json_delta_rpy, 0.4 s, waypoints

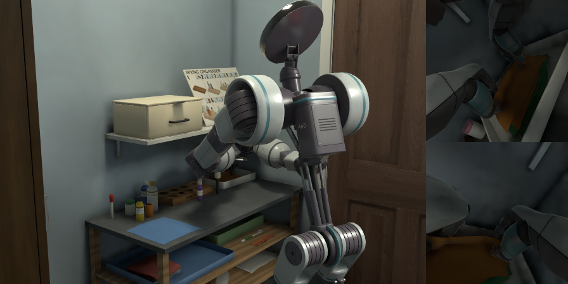R 992 -290 48, 26 10 -96, 97 -4 26, 22, tips 21 37 153, 30 79 154, 6 79 154. L 934 -159 39, 33 15 -93, -93 21 -30, 13, tips 22 -43 152, 30 -76 153, 6 -78 154. Base. Camera -1296 1068 718, 86 -47 -19, -48 -88 0

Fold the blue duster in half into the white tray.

{"right": {"position": {"x": -1.8, "y": -1.3, "z": 6.0}, "thumb": {"thumb_x": -0.1, "thumb_y": -0.2, "thumb_z": 0.0}, "index": {"index_x": 0.0, "index_y": 0.1, "index_z": 0.0}, "middle": {"middle_x": 0.1, "middle_y": 0.7, "middle_z": -0.1}}, "left": {"position": {"x": -0.7, "y": 0.4, "z": 4.0}, "rotation": {"roll": -0.2, "pitch": -0.4, "yaw": 0.0}, "grip": 0.14, "thumb": {"thumb_x": 0.0, "thumb_y": 2.0, "thumb_z": 1.0}, "index": {"index_x": 0.0, "index_y": -1.0, "index_z": 1.0}, "middle": {"middle_x": 0.0, "middle_y": 0.2, "middle_z": 0.0}}}
